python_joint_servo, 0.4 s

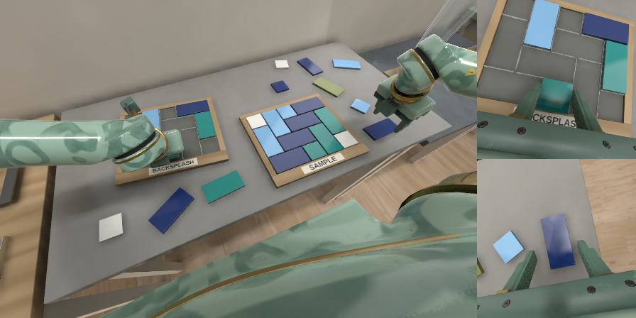R joints 115 103 -116 123 -158 111 75, 319 -565 58, 2 -42 -91, -100 -2 -1, 66. L joints 101 22 -110 120 -159 91 74, 474 43 45, 54 -8 -84, -14 -99 0, 49. Torso joints 292. Base. Head -23 59. Camera 147 -26 451, 47 -20 -86, -39 -92 0
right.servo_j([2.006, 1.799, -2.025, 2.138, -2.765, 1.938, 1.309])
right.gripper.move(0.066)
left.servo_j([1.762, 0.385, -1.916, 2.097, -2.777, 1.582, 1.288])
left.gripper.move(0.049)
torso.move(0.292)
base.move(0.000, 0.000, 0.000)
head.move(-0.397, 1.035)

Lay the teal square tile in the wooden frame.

right.servo_j([1.946, 1.785, -2.081, 2.045, -2.713, 1.743, 1.382])
left.servo_j([1.782, 0.352, -1.974, 2.074, -2.765, 1.527, 1.351])
left.gripper.move(0.045)
torso.move(0.293)
